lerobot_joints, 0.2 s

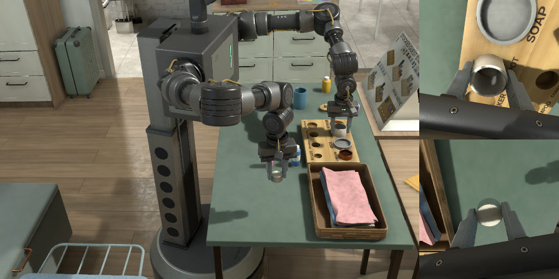R joints 118 47 -120 129 -71 9 -130, 419 -314 152, 0 0 -100, -87 -49 0, 37. L joints 98 17 -117 90 -65 7 90, 553 162 48, 0 0 -100, -95 -31 0, 49. Torso joints 726. Base. Camera 696 -1444 1081, -34 76 -56, 93 37 -6
{"right_j1.pos": 117.8, "right_j2.pos": 46.9, "right_j3.pos": -120.5, "right_j4.pos": 129.3, "right_j5.pos": -71.0, "right_j6.pos": 8.5, "right_j7.pos": -130.4, "right_grip.pos": 33, "left_j1.pos": 97.5, "left_j2.pos": 17.4, "left_j3.pos": -116.9, "left_j4.pos": 89.8, "left_j5.pos": -65.4, "left_j6.pos": 7.1, "left_j7.pos": 90.4, "left_grip.pos": 44, "t1.pos": 726.1, "forward.pos": 0.0, "left.pos": 0.0, "turn_left.pos": 0.0}

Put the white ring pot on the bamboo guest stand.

{"right_j1.pos": 117.9, "right_j2.pos": 46.9, "right_j3.pos": -120.5, "right_j4.pos": 129.3, "right_j5.pos": -71.0, "right_j6.pos": 8.6, "right_j7.pos": -130.4, "right_grip.pos": 31, "left_j1.pos": 97.5, "left_j2.pos": 17.4, "left_j3.pos": -116.8, "left_j4.pos": 90.0, "left_j5.pos": -65.4, "left_j6.pos": 7.0, "left_j7.pos": 90.5, "left_grip.pos": 64, "t1.pos": 726.0, "forward.pos": -0.1, "left.pos": 0.0, "turn_left.pos": 0.0}
